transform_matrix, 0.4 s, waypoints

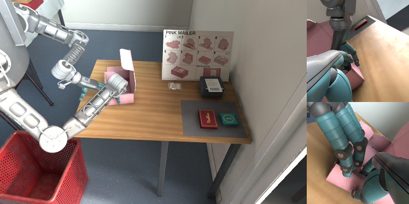R 494 -82 25, 0 -5 -100, 13 99 -5, 5, tips 15 39 124, 21 58 124, 4 60 125, -13 62 122. L 374 -76 60, 14 -1 -99, -98 12 -14, 96, tips 15 31 112, 21 -124 112, 4 -126 112, -12 -125 109. Base. Camera 489 -960 861, 16 70 -70, 98 -20 2
right matrix: -0.992 0.126 -0.002 0.494 0.126 0.991 -0.055 -0.082 -0.005 -0.055 -0.998 0.025; gripper: 0.005; thumb: 0.015 0.039 0.124; index: 0.021 0.058 0.124; middle: 0.004 0.060 0.125; ring: -0.013 0.062 0.122
left matrix: -0.125 -0.983 0.136 0.374 -0.992 0.124 -0.014 -0.076 -0.003 -0.137 -0.991 0.060; gripper: 0.096; thumb: 0.015 0.031 0.112; index: 0.021 -0.124 0.112; middle: 0.004 -0.126 0.112; ring: -0.012 -0.125 0.109
base: 0.000 0.000 0.000

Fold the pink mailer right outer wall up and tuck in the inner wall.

right matrix: -0.992 0.129 -0.003 0.493 0.129 0.990 -0.055 -0.081 -0.004 -0.055 -0.998 0.025; gripper: 0.018; thumb: 0.015 0.030 0.124; index: 0.021 0.066 0.125; middle: 0.004 0.068 0.125; ring: -0.013 0.069 0.122
left matrix: -0.129 -0.990 0.049 0.366 -0.992 0.130 0.003 -0.073 -0.009 -0.048 -0.999 0.043; index: 0.021 -0.124 0.113; middle: 0.005 -0.097 0.121
base: 0.000 0.000 0.001
